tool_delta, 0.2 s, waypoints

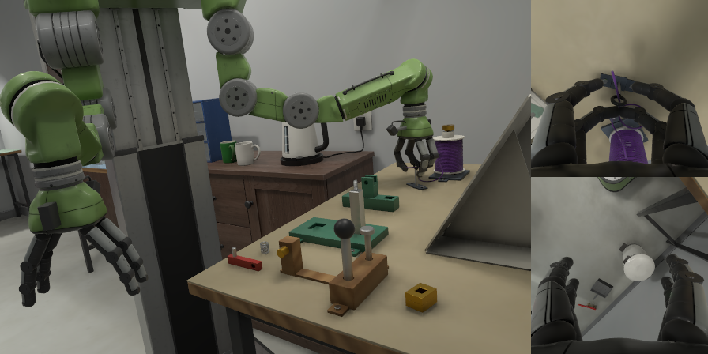R -288 242 520, 0 100 0, 100 0 -1, 126, tips 18 -74 147, 18 74 147, -18 74 147, -18 -74 147. L 390 273 1083, 0 100 0, -38 -1 93, 38, tips 18 24 138, 18 -31 146, -18 -6 131, -18 7 131. Base. Camera 322, -3 22 98, 99 12 0

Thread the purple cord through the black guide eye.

R500500500 L501499499500500500494t500486492i500492493m500501499r500499499 B500500500
